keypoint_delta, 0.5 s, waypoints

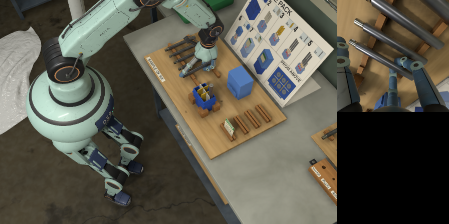R 69 1236 957, -10 100 0, 88 8 47, 66, tips 0 -105 134, 7 8 146, -6 4 146. Base. Camera 2067, -5 86 52, 100 6 0

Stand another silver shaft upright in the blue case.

R530478522453465463453510463t500500501i501495501m496501501
